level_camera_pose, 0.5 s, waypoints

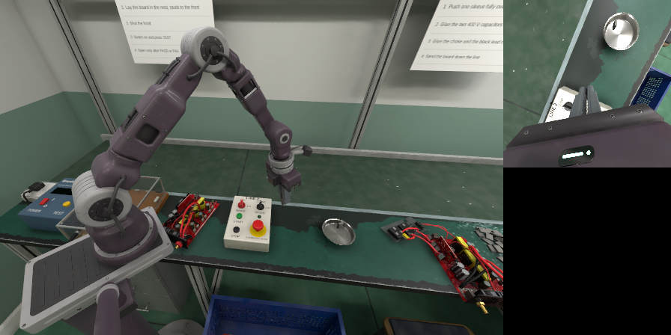R 112 498 481, 16 98 7, 51 -2 -86, 6. Camera 1400, 0 61 79, 100 0 0
R528625370516598507551498414006

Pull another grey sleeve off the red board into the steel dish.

R578633356525596507526500404000
